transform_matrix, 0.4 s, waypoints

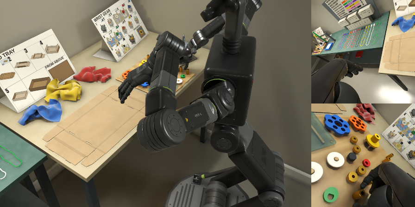R 282 -488 38, 0 0 -100, 100 0 0, 20, tips 15 20 124, 16 68 125, 6 43 74, -10 40 66, -21 39 59. L 276 239 387, 0 1 -100, -94 -34 0, 96, tips 15 12 123, 21 -106 124, 4 -106 125, -13 -107 122, -28 -104 102. Base. Camera -34 1056 1069, 23 -74 -64, -96 -27 -3
right matrix: -0.004 1.000 0.000 0.282 1.000 0.004 -0.003 -0.488 -0.003 0.000 -1.000 0.038; gripper: 0.020; thumb: 0.015 0.020 0.124; index: 0.016 0.068 0.125; middle: 0.006 0.043 0.074; ring: -0.010 0.040 0.066; little: -0.021 0.039 0.059
left matrix: 0.342 -0.940 0.000 0.276 -0.940 -0.342 0.005 0.239 -0.005 -0.002 -1.000 0.387; gripper: 0.096; thumb: 0.015 0.012 0.123; index: 0.021 -0.106 0.124; middle: 0.004 -0.106 0.125; ring: -0.013 -0.107 0.122; little: -0.028 -0.104 0.102
base: 0.000 0.000 0.000

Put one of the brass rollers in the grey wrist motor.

right matrix: -0.004 1.000 -0.001 0.282 1.000 0.004 -0.004 -0.488 -0.004 -0.001 -1.000 0.038; gripper: 0.015; thumb: 0.015 0.026 0.124; index: 0.015 0.065 0.126; middle: 0.007 0.043 0.074; ring: -0.010 0.041 0.066
left matrix: 0.340 -0.940 0.001 0.276 -0.940 -0.340 0.004 0.239 -0.004 -0.003 -1.000 0.387
